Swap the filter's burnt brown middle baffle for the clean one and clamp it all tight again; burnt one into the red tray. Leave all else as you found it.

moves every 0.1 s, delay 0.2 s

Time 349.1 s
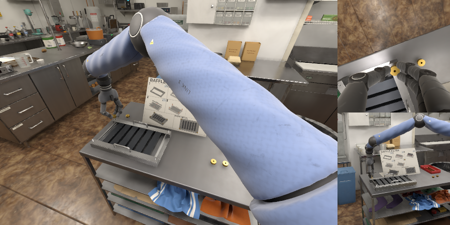C535 R413638442500600500567500574014t500481676i515516678m485519678e490514362 E491535

R500506499e497516504
R500507499e497514503
R500506499e497514503
R500503499i500495498m500492498e497514503
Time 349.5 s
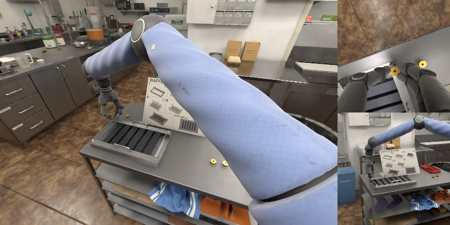C535 R412641443500600500567500574014t500481676i515516678m485519678e490518363 E491535

Rt500509497i500495498
Rt500510496m500491497
Ri500495498
Rt500510497
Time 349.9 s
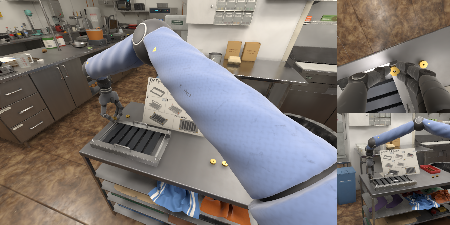C535 R412642443500600500567500574013t500481676i515515678m485519678e490520364 E491535

R500501500500501500500
R500501499500506500500
R500501499500515500500e500515504
R500501499500529500500
R500501499500542500500
R499501499500551500500
